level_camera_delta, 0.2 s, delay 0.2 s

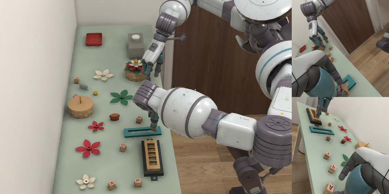R 38 1055 1568, 0 100 0, -67 0 -75, 18, tips 21 31 153, 23 84 154, 9 54 93. L 40 1031 1201, -2 100 1, -9 1 -100, 5, tips 21 -39 153, 24 -75 155, 8 -55 82. Base. Camera 1920, 0 60 80, 100 -1 0

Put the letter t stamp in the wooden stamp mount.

R500500500500500500499t500500500i500500500m500501500 L499504433499569499495t500496499i500504498m500500500 B500500500
